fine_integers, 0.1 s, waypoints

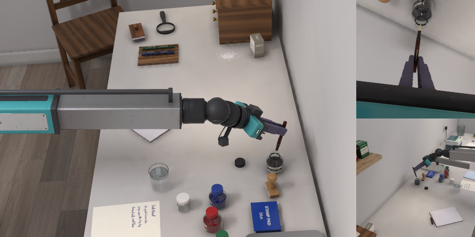R 1077 95 902, 71 33 -62, -42 91 0, 10. Camera 877 -1291 2124, -6 77 -64, 100 0 -9
107660,9506,90227,-4869,21910,2367,1015

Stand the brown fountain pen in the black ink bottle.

106399,8995,85701,-4855,21926,2362,0
